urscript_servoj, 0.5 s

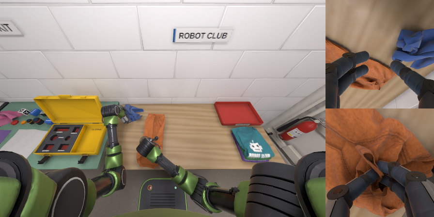R joints -55 0 107 -20 -77 -159, 357 88 59, 0 -17 -99, -86 -51 9, 0, tips 0 -8 146, 12 3 147, -12 4 148. L joints 11 7 111 6 -75 -164, 564 272 142, 10 -24 -96, 93 35 1, 32, tips 0 25 146, 12 -24 146, -12 -24 146. Torso joints 657. Base. Head 0 52. Camera 108 1 856, 61 0 -79, 0 -100 0
servoj([-0.9650, 0.0013, 1.8613, -0.3565, -1.3462, -2.7794]) # right
rq_move(255) # right
set_thumb([0.000, -0.008, 0.146]) # right
set_index([0.012, 0.003, 0.147]) # right
set_middle([-0.012, 0.004, 0.148]) # right
servoj([0.1986, 0.1173, 1.9403, 0.0967, -1.3151, -2.8692]) # left
rq_move(190) # left
set_thumb([0.000, 0.025, 0.146]) # left
set_index([0.012, -0.024, 0.146]) # left
set_middle([-0.012, -0.024, 0.146]) # left
set_torso([0.657])
set_base([0.000, 0.000, 0.0000])
set_head([0.0013, 0.9076])

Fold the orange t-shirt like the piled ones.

servoj([-1.0068, 0.0228, 1.7938, -0.4151, -1.3670, -2.7565]) # right
rq_move(254) # right
set_thumb([0.000, 0.011, 0.136]) # right
set_index([0.012, -0.011, 0.139]) # right
set_middle([-0.012, -0.013, 0.139]) # right
set_middle([-0.012, -0.025, 0.146]) # left
set_base([0.000, 0.000, -0.0001])
set_head([0.0013, 0.9087])
